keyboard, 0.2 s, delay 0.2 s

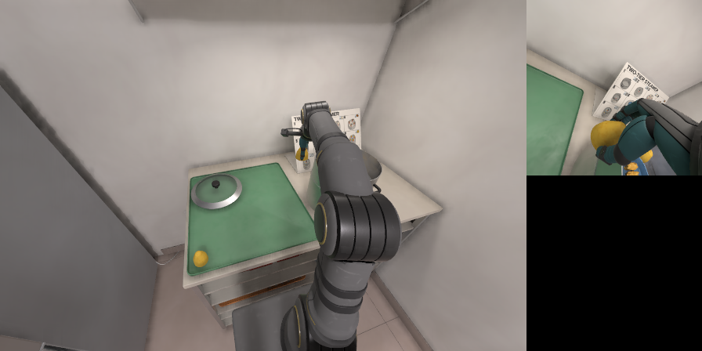R 148 365 556, 0 100 0, 24 0 97, 34, tips 12 15 104, 18 63 106, 4 62 105. Base. Camera 618, 0 65 76, 100 0 0

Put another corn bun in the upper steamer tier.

> d34 f15 w11 e3 x15
